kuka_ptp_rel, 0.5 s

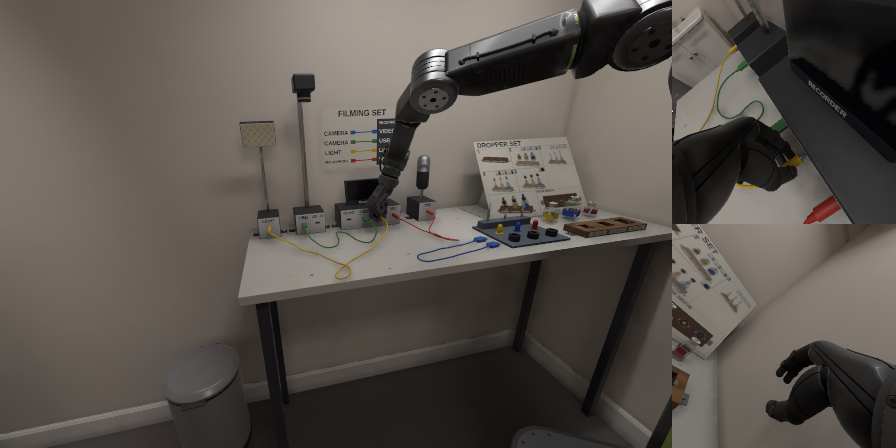R joints -23 7 0 123 0 -17 0, 462 -213 966, 72 -5 -69, 69 11 71, 30, tips 12 18 104, 20 61 105, 5 61 105, -8 33 56, -18 33 50. L joints 37 83 -76 70 77 -53 121, 341 652 865, 27 -23 -93, 49 -80 34, 6, tips 13 -31 104, 20 -49 105, 5 -50 104, -9 -35 47, -18 -35 43. Torso joints 829. Base. Camera -559 507 1164, 89 31 -33, 31 -95 -4

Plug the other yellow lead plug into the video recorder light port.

R: PTP_REL {A1 0.05, A2 -0.02, A3 -0.02, A4 -0.04, A5 -0.02, A6 -0.03, A7 -0.01}
L: PTP_REL {A1 0.53, A2 -1.09, A3 0.43, A4 -1.92, A5 0.17, A6 -0.84, A7 -0.65}
L: GRIP(0.0)
